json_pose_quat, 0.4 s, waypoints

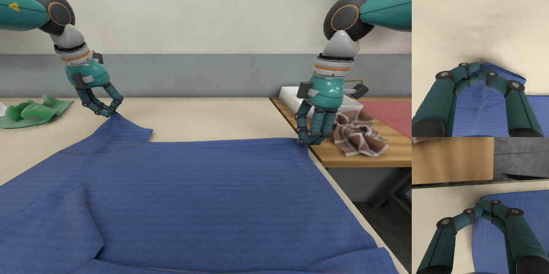R 520 -235 824, -4 1 -100, -100 -1 4, 0, tips 0 -4 141, 12 6 144, -12 7 145. L 631 275 843, 26 -1 -96, -1 -100 1, 0, tips 0 5 141, 12 -8 145, -12 -6 144. Base. Head 0 35. Camera 196 0 1059, 81 0 -58, 0 -100 0
{"right": {"position": [0.520, -0.235, 0.824], "rotation": [0.013, 0.709, -0.705, -0.017], "gripper": 0.000, "thumb": [0.000, -0.004, 0.141], "index": [0.012, 0.006, 0.144], "middle": [-0.012, 0.007, 0.145]}, "left": {"position": [0.631, 0.275, 0.843], "rotation": [0.007, 0.991, -0.002, 0.134], "gripper": 0.000, "thumb": [0.000, 0.005, 0.141], "index": [0.012, -0.008, 0.145], "middle": [-0.012, -0.006, 0.144]}, "base": [0.000, 0.000, 0.000], "head": [-0.001, 0.619]}

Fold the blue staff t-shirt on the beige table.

{"right": {"position": [0.506, -0.235, 0.832], "rotation": [-0.024, 0.709, -0.705, 0.021], "thumb": [0.000, 0.013, 0.131], "index": [0.012, -0.010, 0.136], "middle": [-0.012, -0.010, 0.136]}, "left": {"position": [0.593, 0.275, 0.874], "rotation": [0.010, 0.985, -0.010, 0.172], "thumb": [0.000, -0.013, 0.130], "index": [0.012, 0.009, 0.136], "middle": [-0.012, 0.009, 0.136]}}
